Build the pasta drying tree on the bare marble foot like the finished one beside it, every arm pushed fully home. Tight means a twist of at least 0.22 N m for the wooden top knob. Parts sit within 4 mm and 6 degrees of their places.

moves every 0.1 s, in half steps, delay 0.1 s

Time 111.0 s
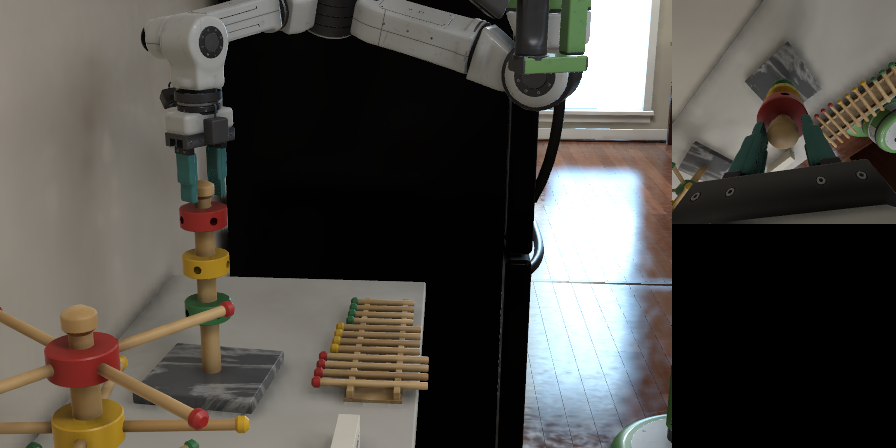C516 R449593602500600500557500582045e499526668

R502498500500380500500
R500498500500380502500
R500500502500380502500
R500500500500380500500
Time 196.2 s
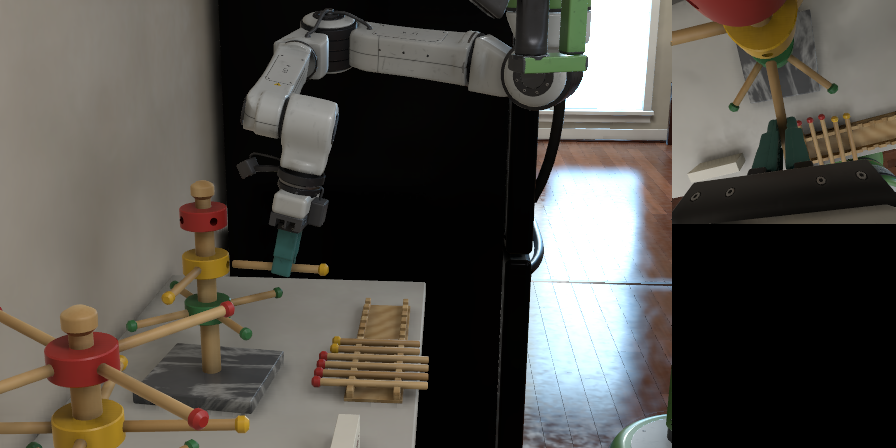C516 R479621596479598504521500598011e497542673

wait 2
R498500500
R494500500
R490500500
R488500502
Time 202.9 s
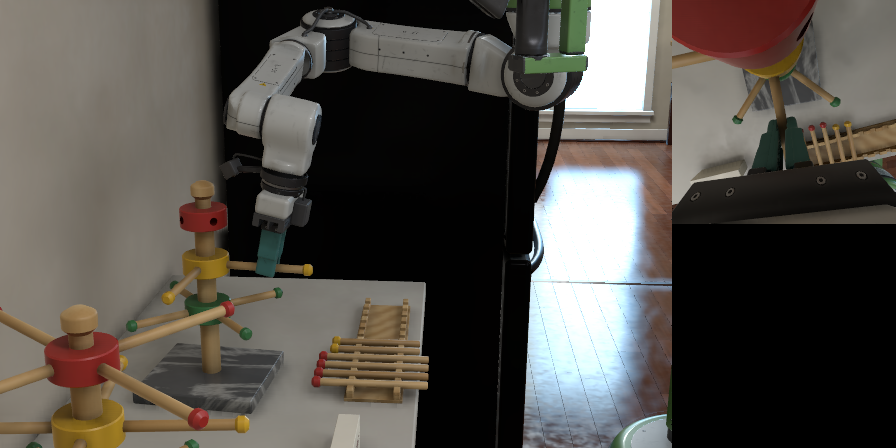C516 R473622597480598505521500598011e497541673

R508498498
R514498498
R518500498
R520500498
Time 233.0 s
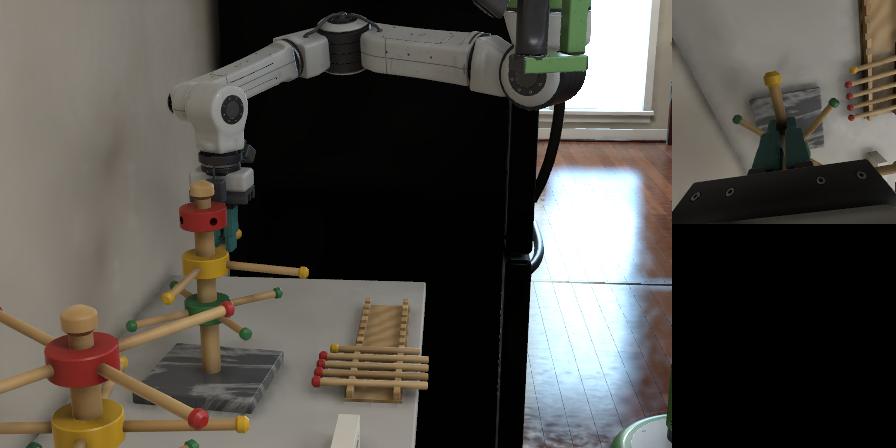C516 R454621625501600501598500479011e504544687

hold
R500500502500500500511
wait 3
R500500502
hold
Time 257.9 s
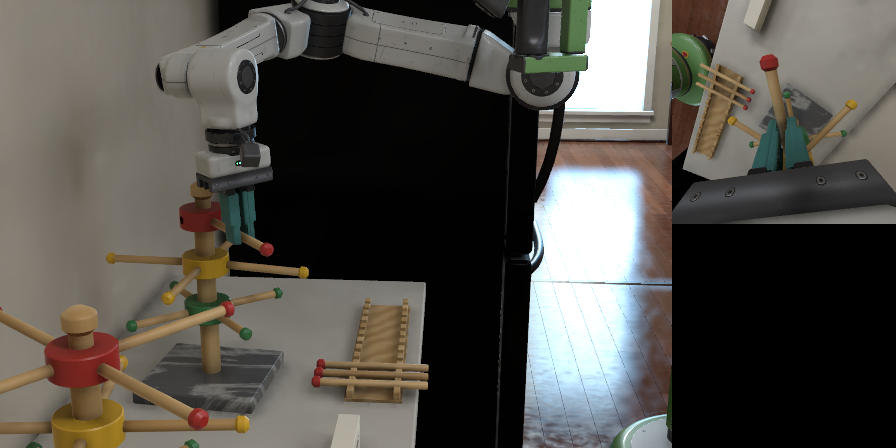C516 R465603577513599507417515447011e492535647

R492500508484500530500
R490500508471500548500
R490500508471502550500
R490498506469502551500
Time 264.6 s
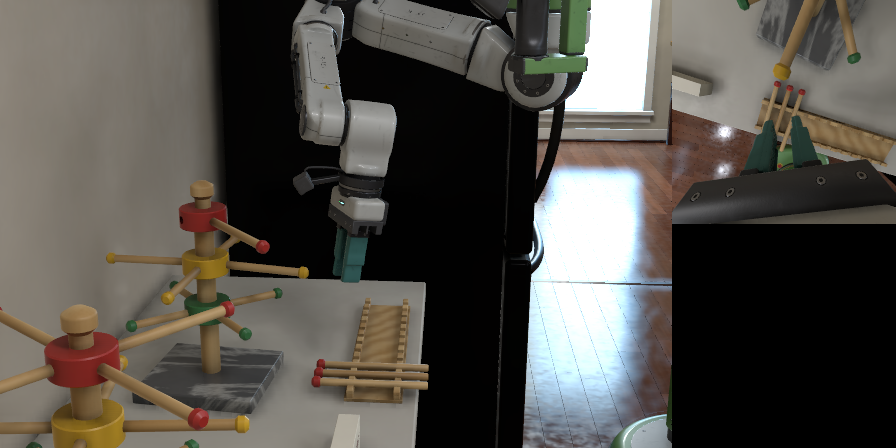C516 R505630599484599499476497597022e498531670

R544604527494560508500
R536596525496542506500
R526580520498524502500
R514560512500512502500
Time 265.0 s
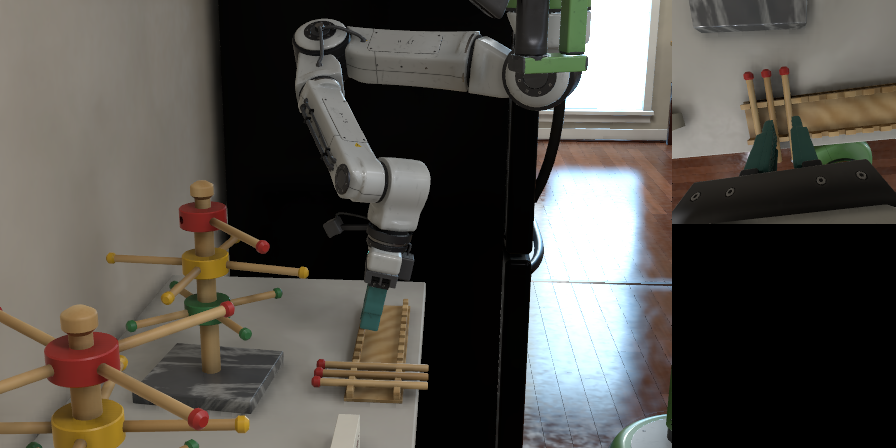C516 R513648604480598501507500600022e495546667

R506536506
R502518502
R502506502
hold
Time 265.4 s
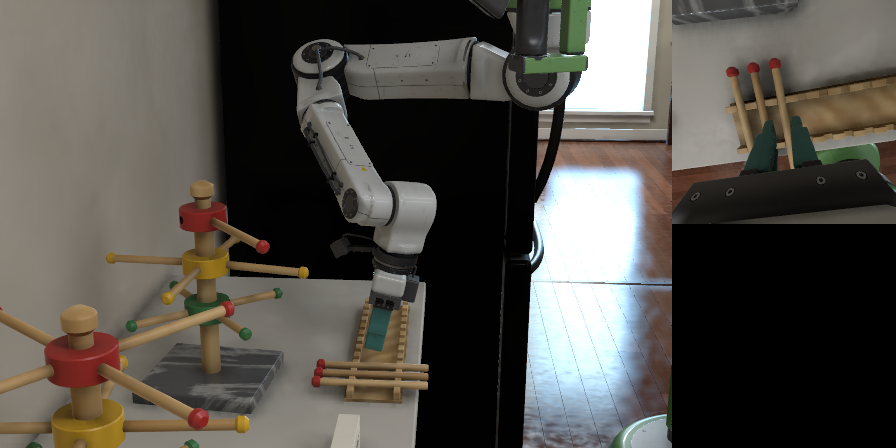C516 R514656605479598502511500599022e494555667

hold
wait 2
R498504500
R498512500
R496524500
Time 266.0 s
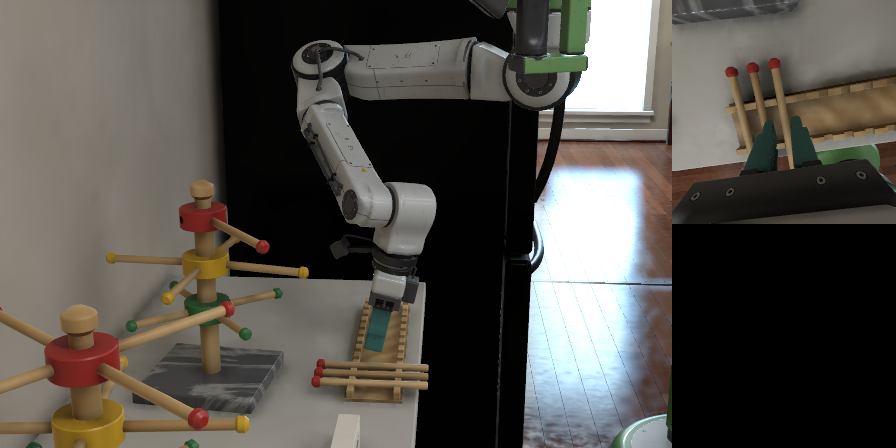C516 R514656605479598502511500599022e494556667

R492534500e500520492
R492538502e500522496
R492536500500500500478e500522496
R496526500
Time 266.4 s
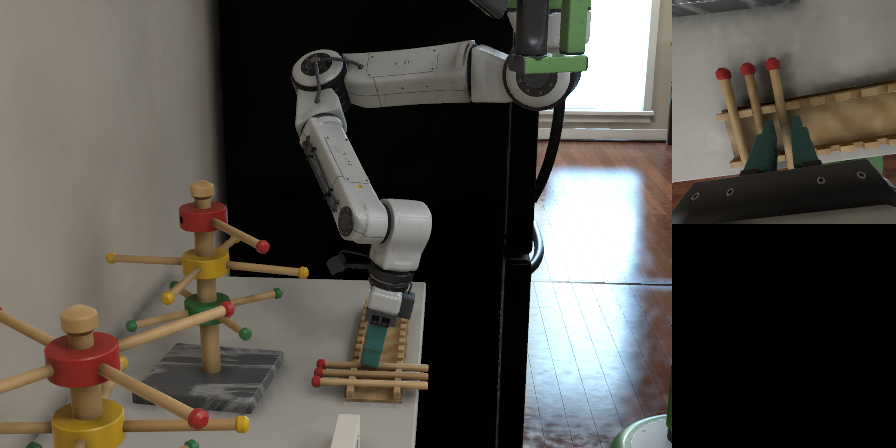C516 R512664605479598502511500599022e494560666

R498516500
hold
hold
hold
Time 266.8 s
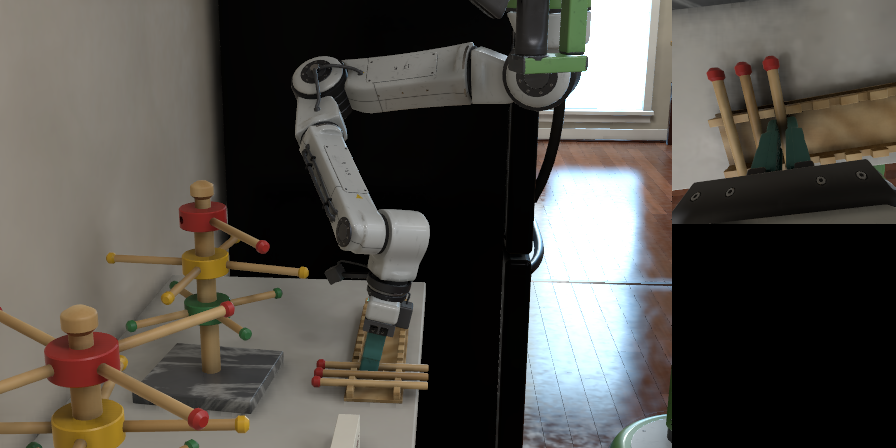C516 R512667605479598502511500599011e495562666

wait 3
R502492500
R504480500
R508456500
R512434498
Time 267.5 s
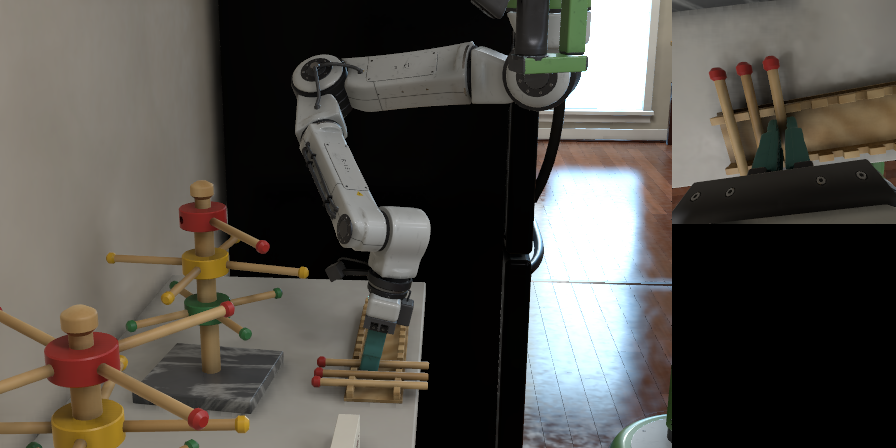C516 R512664605479598502511500599011e495559666

R514412496
R508396496e502418504
R492384494500498502500e508400508
R478378490500496502500e516390516
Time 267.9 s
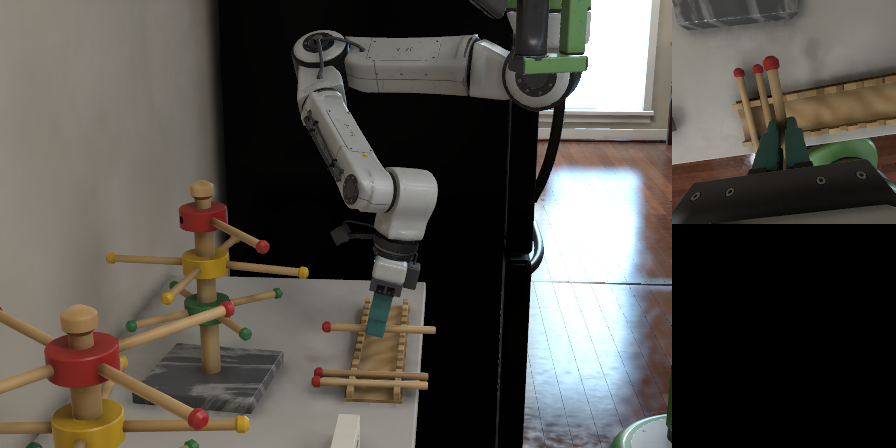C516 R514644605479598502510500599011e495543668

R464374489502496502500e524394524
R450376487502494502500e532410527
R438382483500492504500e531448542
R432388479500490502500e525470538
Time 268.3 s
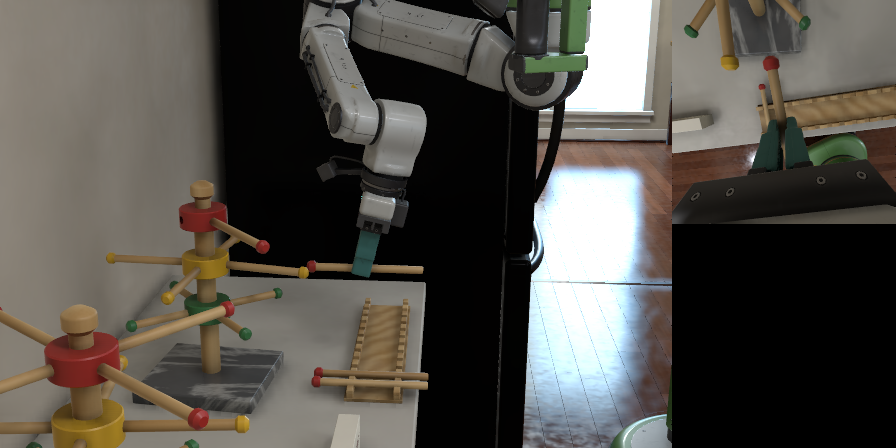C516 R506618602477597502506499600011e501525674

R424400477500486500500e514498528
R416414473500482500500e506504514
R404434469500476498500
R393448468500472498500
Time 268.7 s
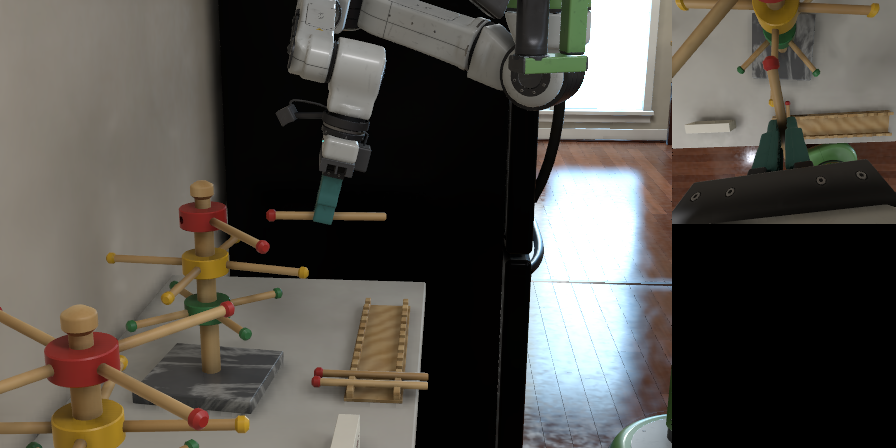C516 R489598597477597500495499600011e503524677

R383458466500470498500
R377464466500470500500
R373470466500470500500
R371478466498472502500
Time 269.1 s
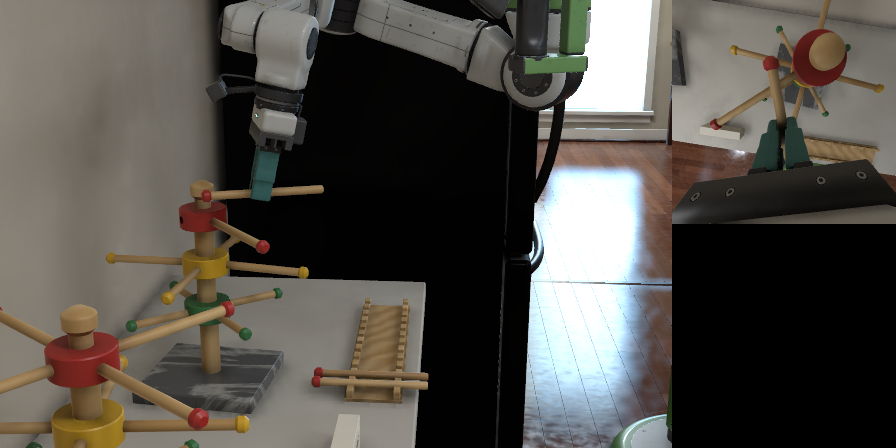C516 R464589590479598495473499596011e499527670

R371490466498476502500
R373502466498478502500
R386514472500478502500
R400522482500480502500
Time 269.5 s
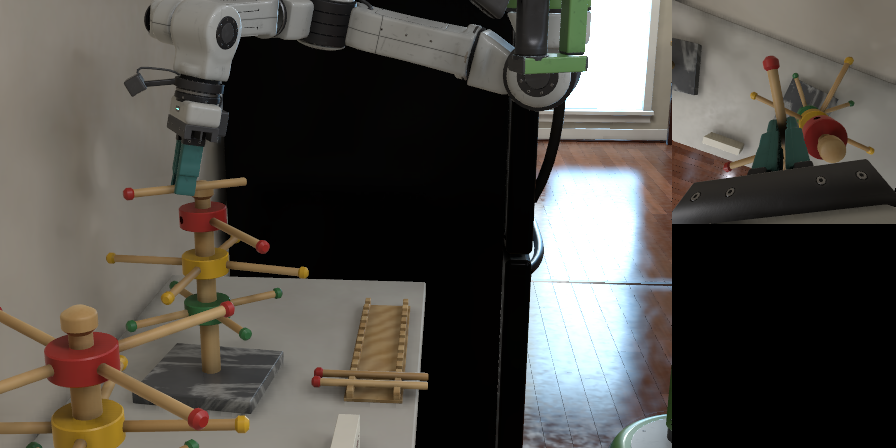C516 R441587583481598491458500591011e495532659

R420534493500486502500
R438544501500490500500
R458550509500492500500
R474550512
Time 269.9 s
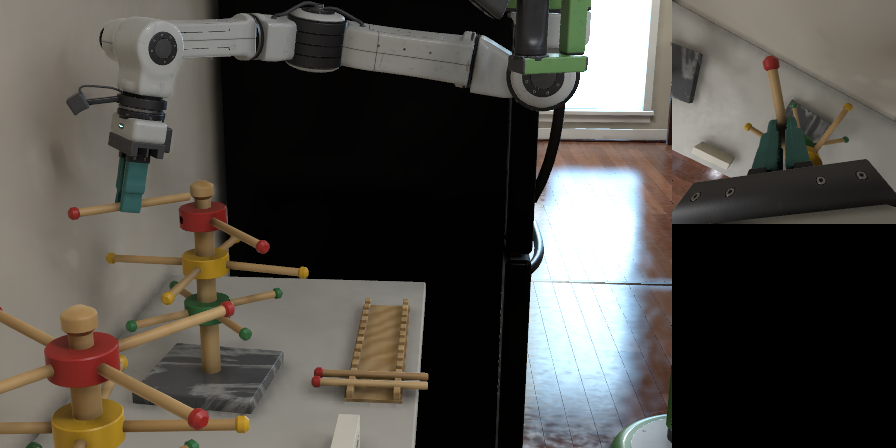C516 R423593581483598489448501585011e491540647

R486540512
R494524508
hold
R500502502
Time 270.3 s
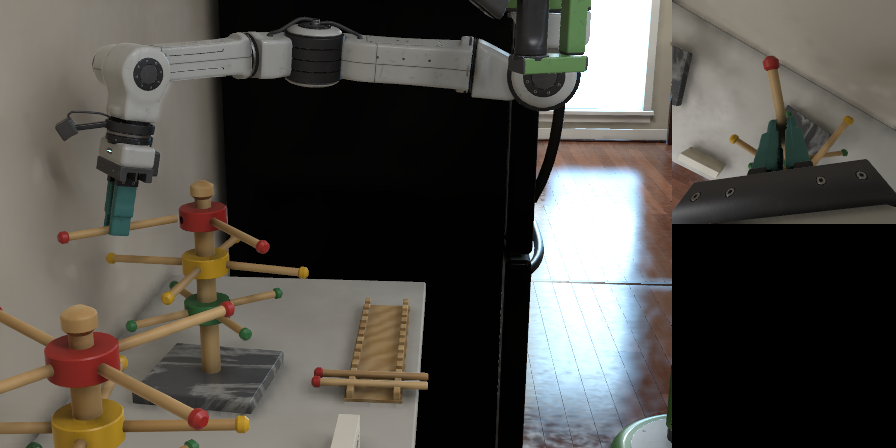C516 R419602583483598488446500584011e491545646

hold
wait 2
R504500500502498500500
R506500502
R508500504
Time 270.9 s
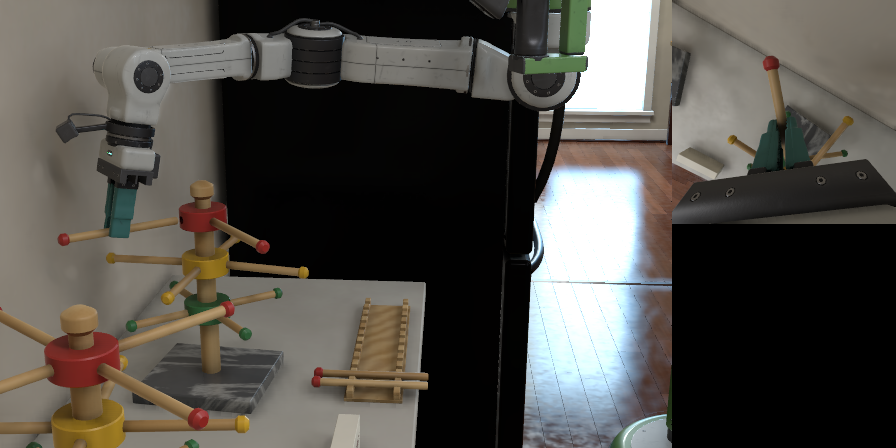C516 R420602583483598489445500584011e491545646

R510500506
R510500506
R506500504504500502500
R504500504520500512500
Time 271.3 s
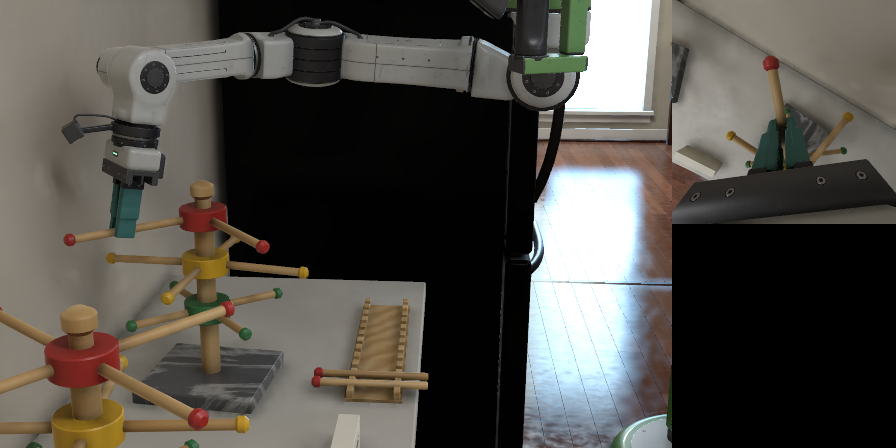C516 R421603584482598489445499584011e491544648

R504500506540500523500
R504500506550500531500
R504500508552502531500
R504500508550502531500
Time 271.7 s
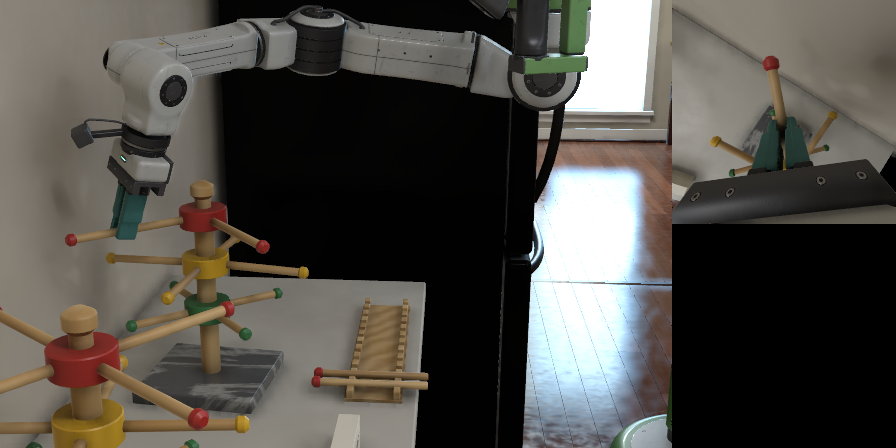C516 R421603585465592516448467579011e492536639

R504498506544502527500
R506498504510502506500
R508500504474502482500
R508502504453502469500
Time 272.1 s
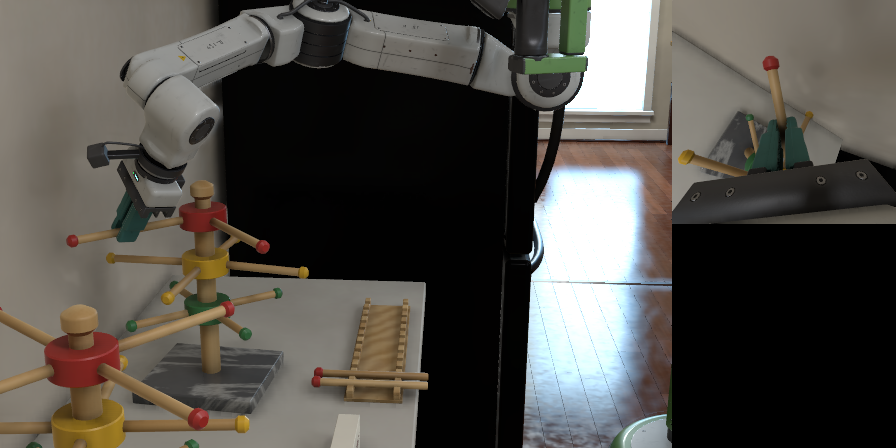C516 R422602586455584531453449572011e492534637

R508502502451500467500
R508502502449500467500
R508500502454500469500
R506500502470500478500
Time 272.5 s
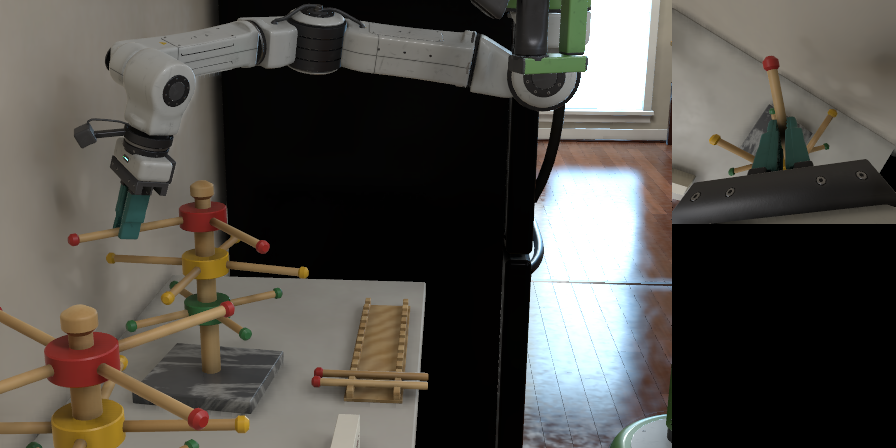C516 R422603585476597498446488583011e491542649

hold
hold
R504500504520500512500
R504500506540500523500
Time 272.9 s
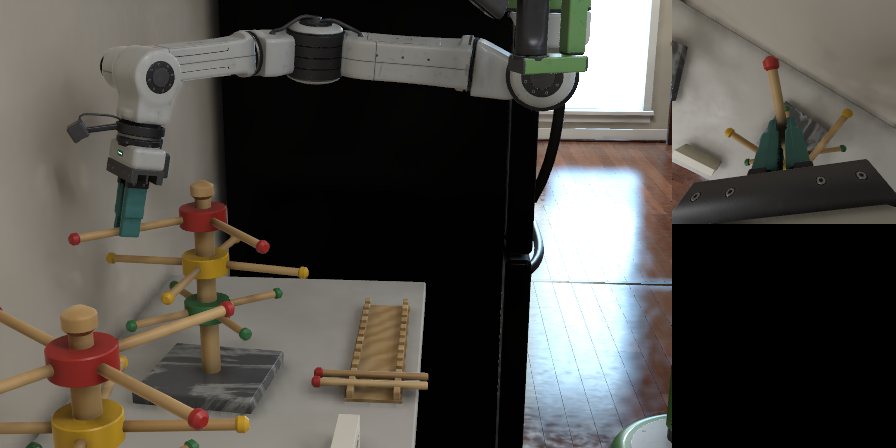C516 R423603585481598490446498584011e491542649

R504500506550500531500
R504500506552502531500
R504498506552502531500
R504496506544502527500
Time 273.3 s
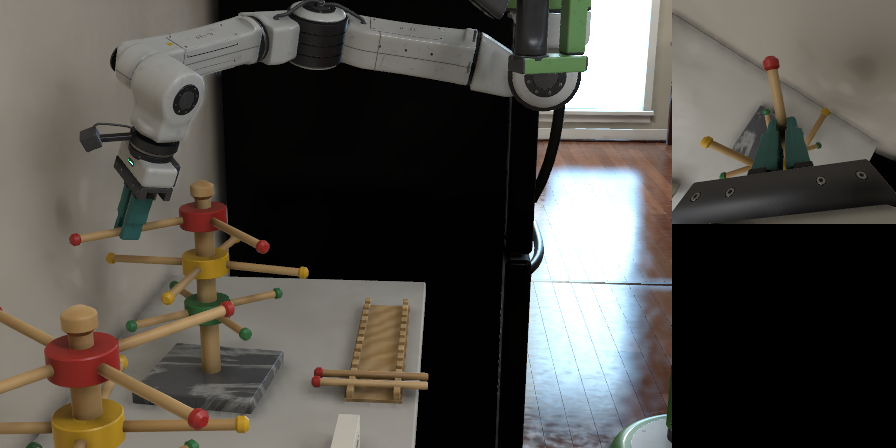C516 R423603586460589524450457575011e492534637

R506498504510502506500
R506500502474502482500
R508502504455502469500
R508502502451500467500
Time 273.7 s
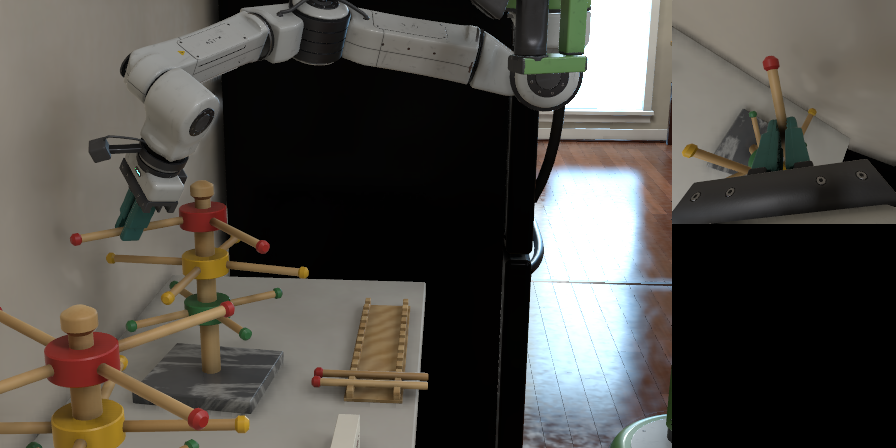C516 R423603586458586527452453574011e492534638

R508500500449500465500
R508500500456500471500
R506500502490500492500
R506500504528500516500
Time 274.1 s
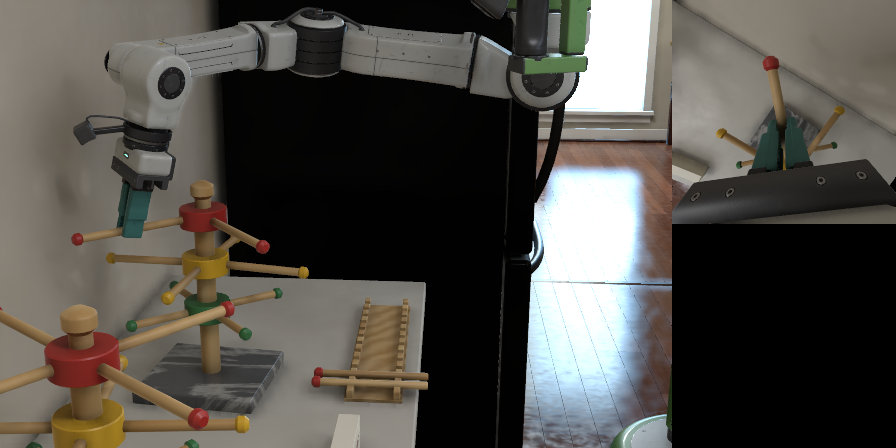C516 R424603586479598494446494584011e492541650

R506500504546500529500
R504498506550502531500
R504498508550504531500
R504496506544502527500
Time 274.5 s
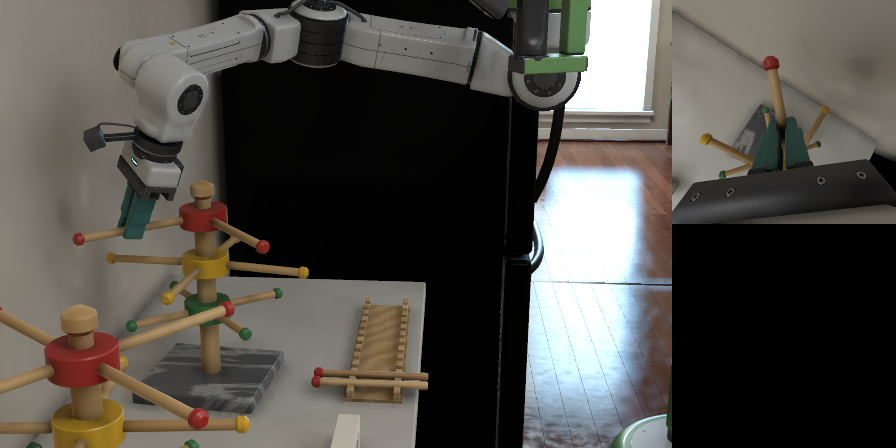C516 R424603587460589524450457575011e492533638

R506498504510502506500
R506500502474502482500
R508502504455504469500
R508502502451500465500
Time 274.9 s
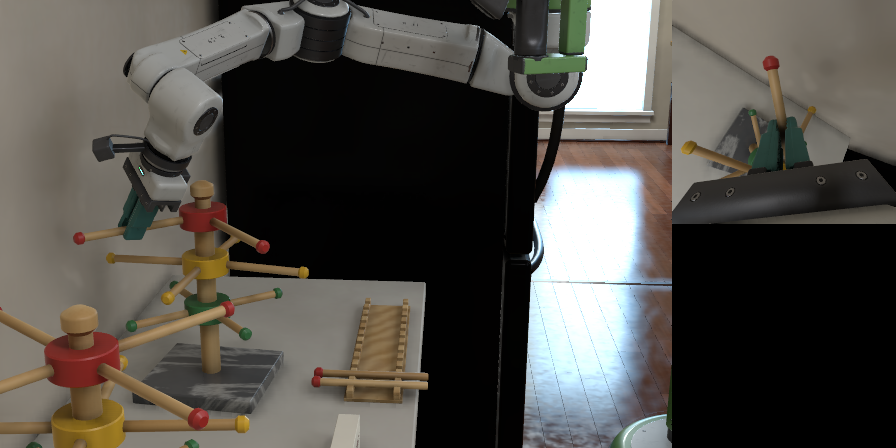C516 R424602587460589523451458576011e492534642

R508502500449500465500
R508500502456500471500
R506500502490500492500
R506500504528500516500
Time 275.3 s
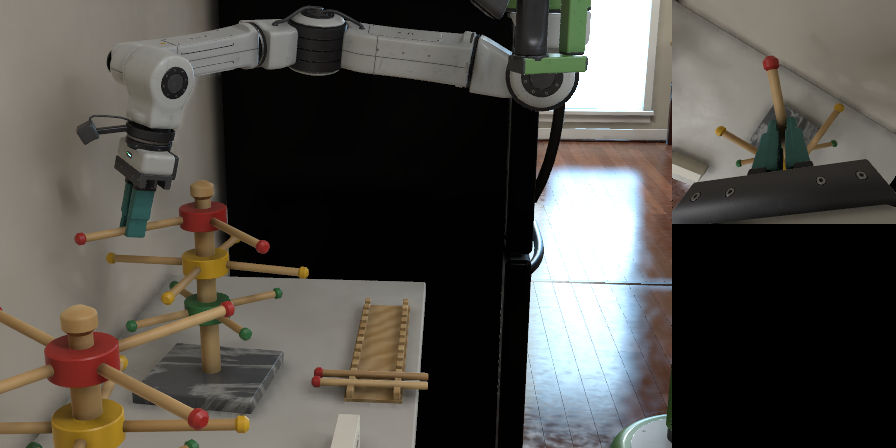C516 R425603587479598494446494584011e492541651

R506498504548500529500
R504498506550502531500
R504498506550502531500
R504498506544502527500
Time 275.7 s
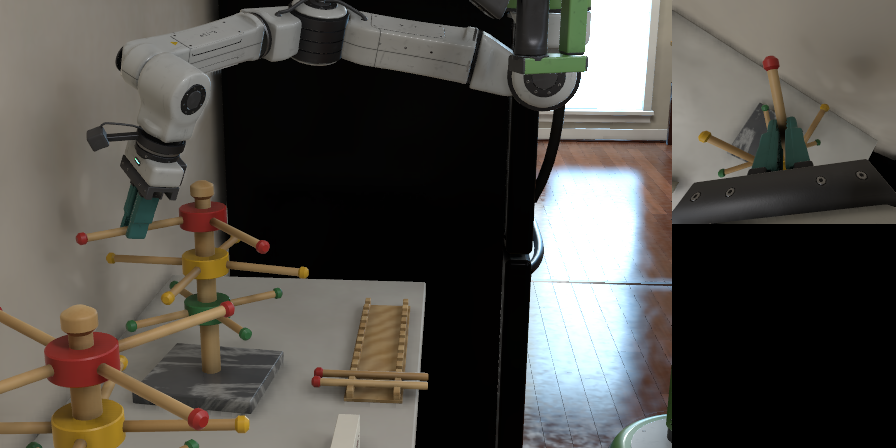C516 R425603587463591520449462577011e492534643

R506498504510502506500
R508500504474502482500
R508500504455502469500
R508502502451500465500
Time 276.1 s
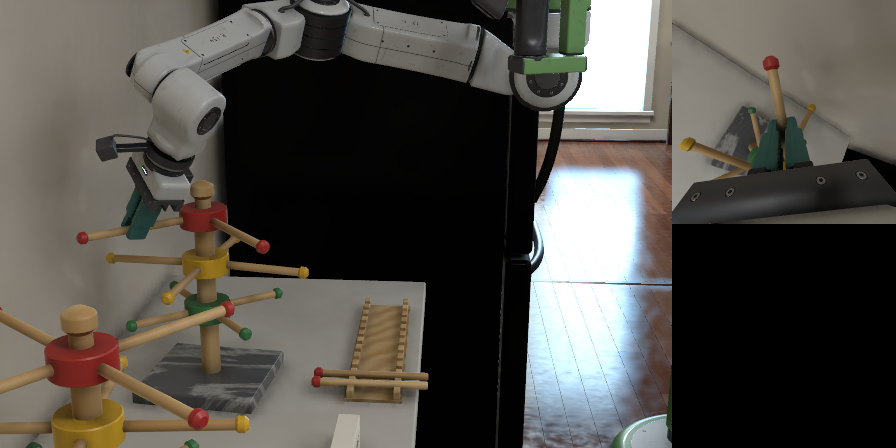C516 R425602588460589523451458576011e492533643

R508502500449500465500
R508500502456500471500
R506500502490500492500
R504500504528500516500
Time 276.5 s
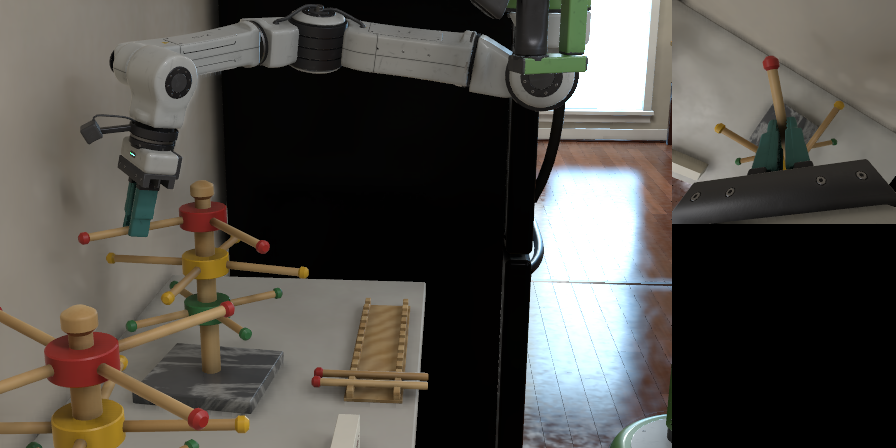C516 R426603587479598495445492583011e492540653

R506498504548500529500e501458448
R504498506550502531500
R504498508550504531500
R506498508544502527500
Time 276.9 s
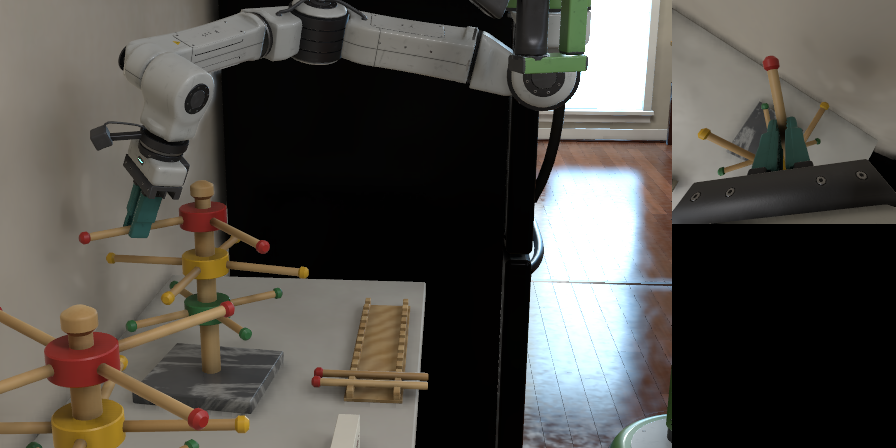C516 R425603588463591519449462577011e492534644

R508498506512502506500
R510502504476502480500
R508502504455502469500
R510502504451502465500
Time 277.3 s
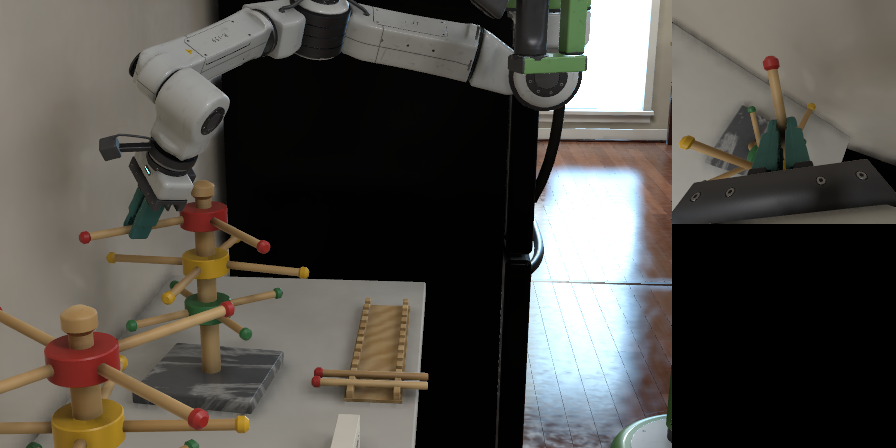C516 R426602588460588523451457576011e492533644

R510502504449502465500
R508502502453500467500
R502500500470500478500
R498498496486500492500
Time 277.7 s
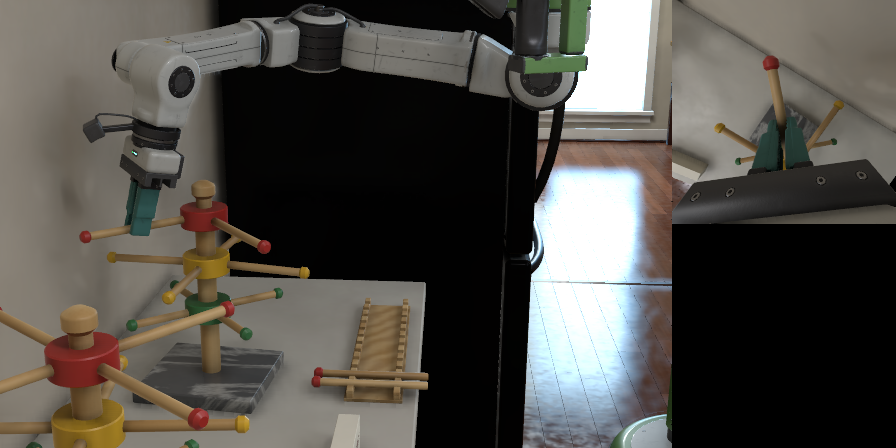C516 R426602587478597494445493584011e492541654

hold
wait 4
R498498500500500500511
hold
hold
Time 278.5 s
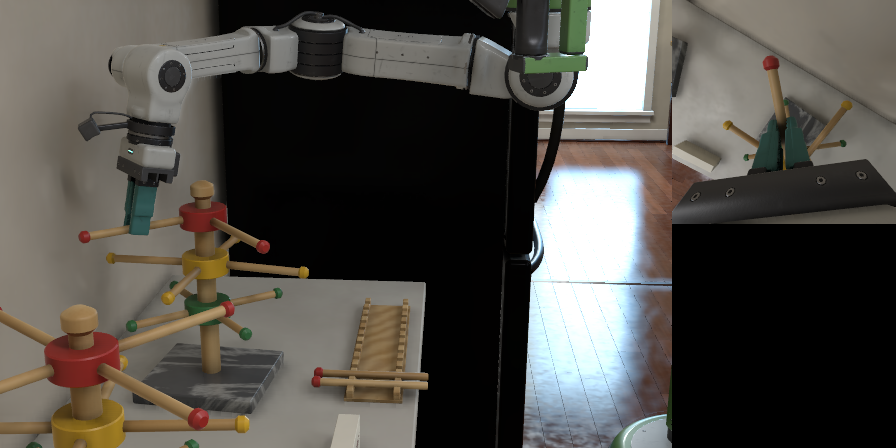C516 R426602587482598488445500584011e492543655

R498498498
hold
hold
R502496502
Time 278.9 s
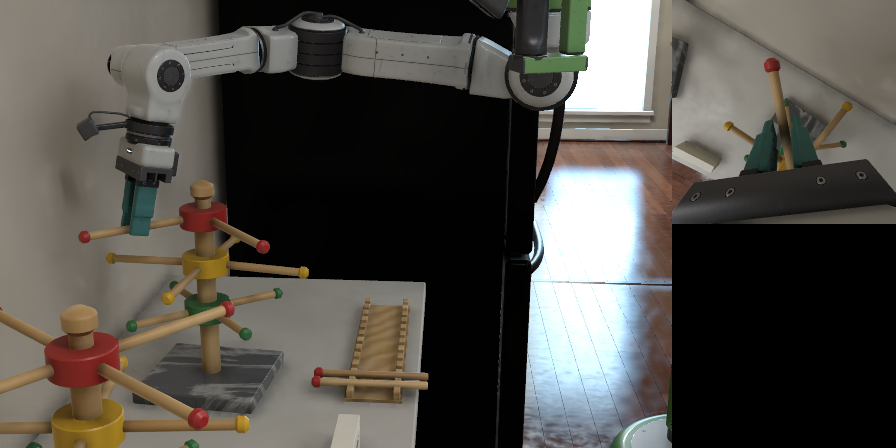C516 R425602587482598488445500584022e492543654

R504490502
R506478502
R508464504
R516458504500496500500
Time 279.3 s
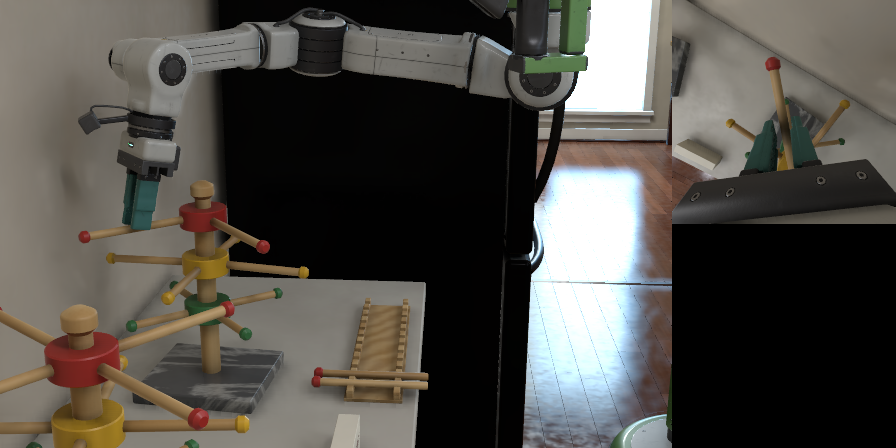C516 R427598587482598488445500584022e492540656

R530460502502490498500
R550466497504480496500
R570474493504470496500
R588484493508456496500
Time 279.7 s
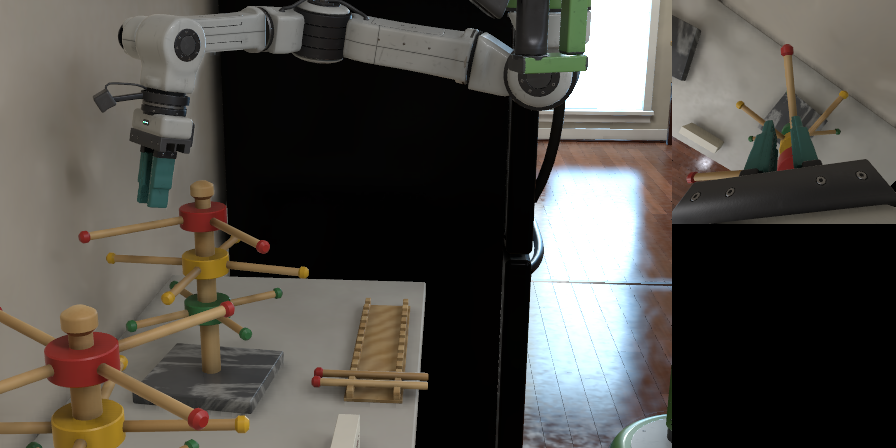C516 R434591587484598488437499577022e494536659

R604494492510440494500
R608502494512426494500
R600508502514418496500
R592514507516414498500
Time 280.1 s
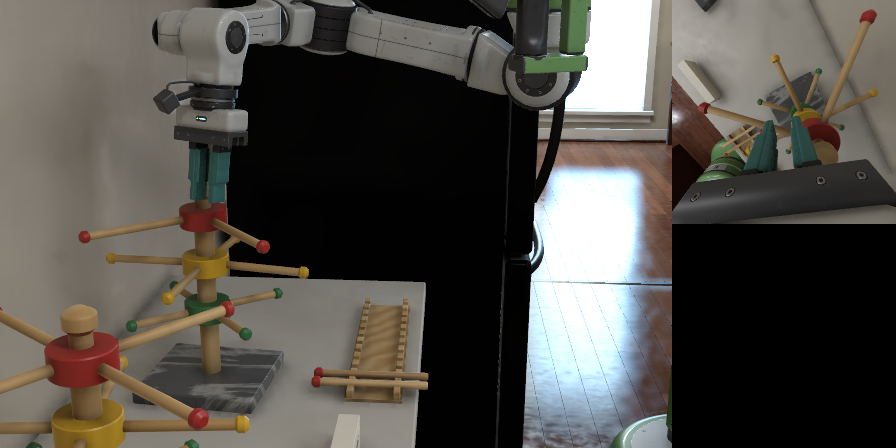C516 R458591586493599491406496534022e496533666

R586522511516414498500
R582532515516416500500
R578540517516416502500
R576546517516416504500
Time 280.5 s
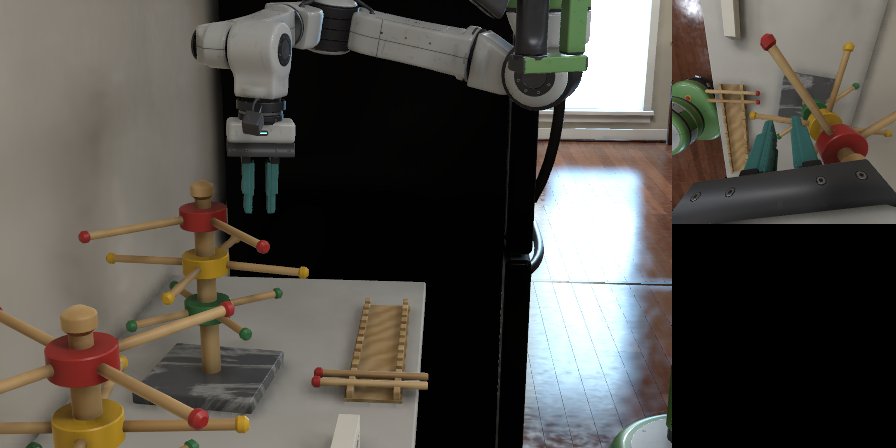C516 R475597589495600500404495472022e497534669

R574550515516416506500
R574556513514416508500
R574564511512418508500
R574578513512426508500
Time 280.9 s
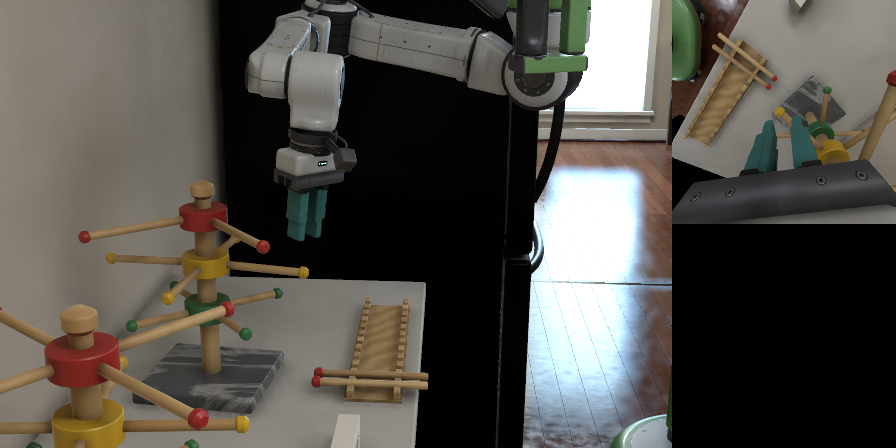C516 R491609592487599505439496421022e497537670

R574592511508436506500e492542488
R570602511506448504500e490556488
R566606511504460504500
R560606511502470504500
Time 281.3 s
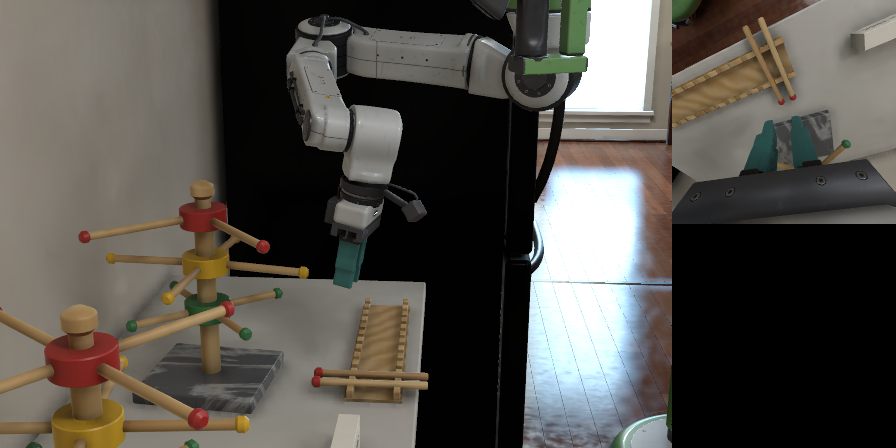C516 R506631594481598504475499403022e495547667

R552604509502476502500
R542594509502484502500
R530578508500490500500
R518556506
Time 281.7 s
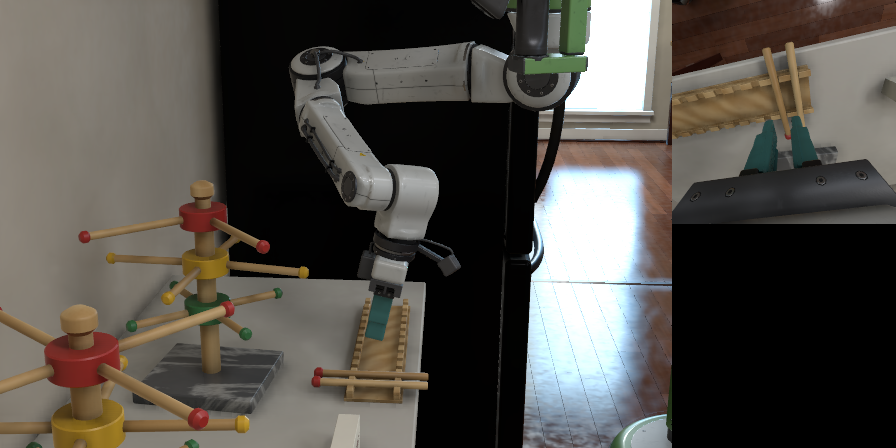C516 R515651596479598502488500401022e494560663

R510534502500498500500e502530500
R506516500
hold
hold
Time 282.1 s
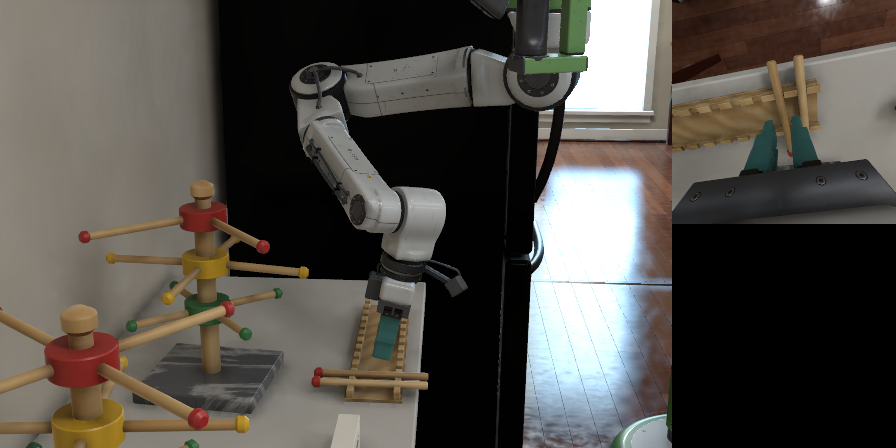C516 R517656597479598502489500401022e494564662

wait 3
R498504502
R498512502
R496524502
R494534500
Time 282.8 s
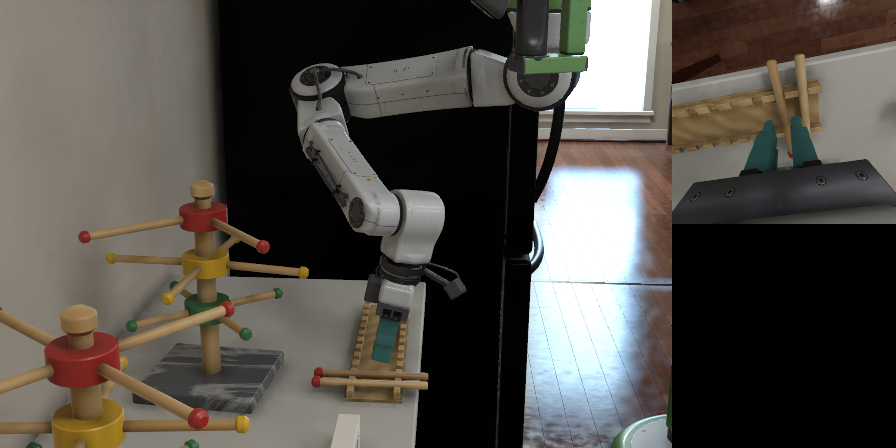C516 R516658597479598502489500401022e494566662

R492538500
R492536500500500500478
R494526502
R498516502
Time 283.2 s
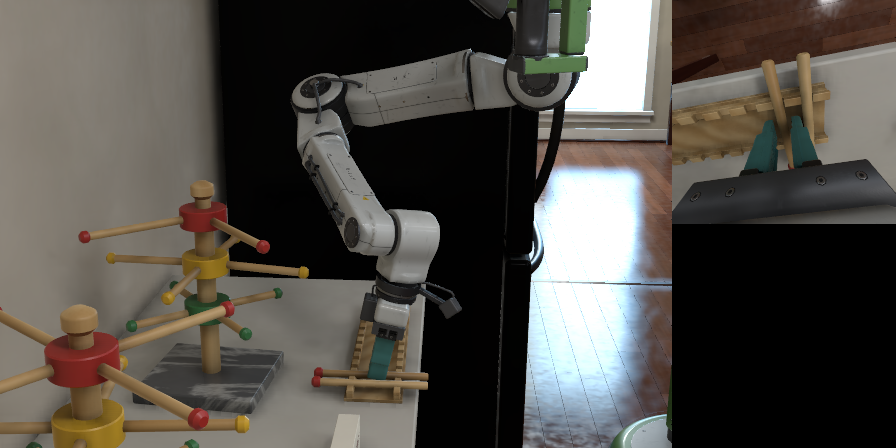C516 R515666597479598502489500401022e495570662

hold
hold
hold
hold
R500492500
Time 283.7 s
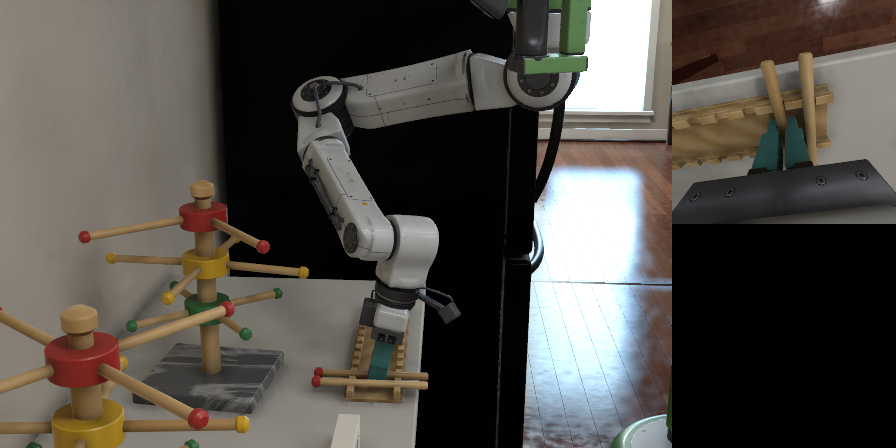C516 R515667597479598502489500401011e495570662

R504480500
R508460498
R512442498
R510430502500504500500e496460508
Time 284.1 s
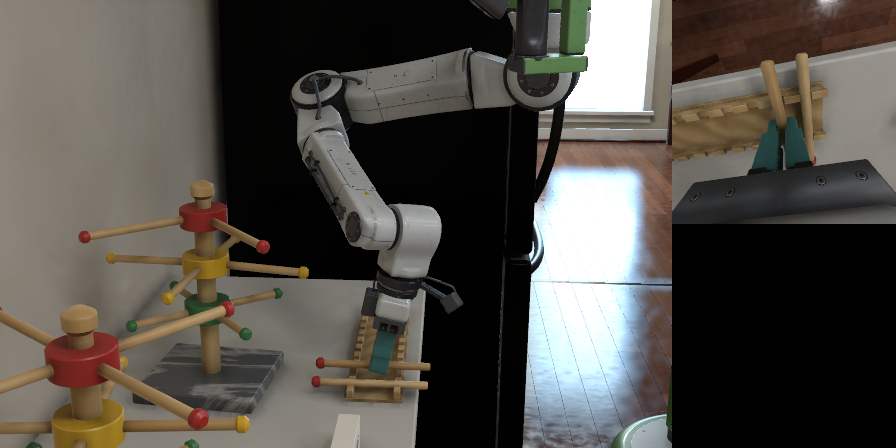C516 R516659597479598502489500401011e494566662

R502424506500510500500e500460514
R486420512502526500500e502460522
R470418520502544500500e507458532
R458418527502562498500e511458536
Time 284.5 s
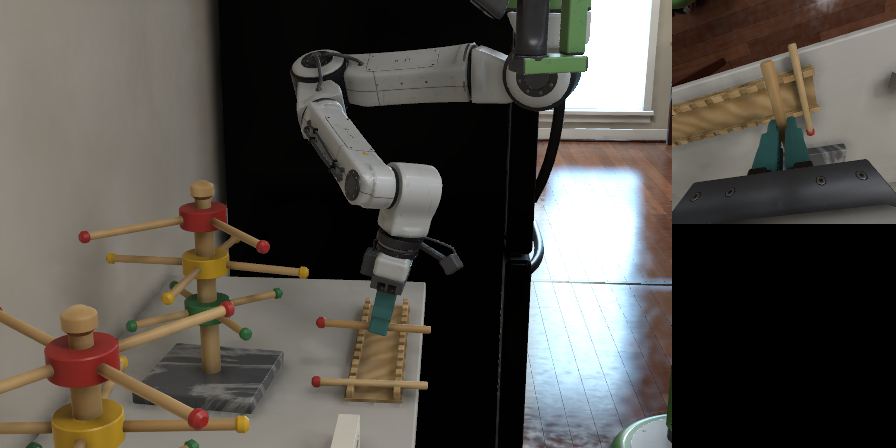C516 R513642599480598506471500404011e494557667

R454422529500576498500
R456430529500586500500
R460436527500590502500
R460440525500590500500
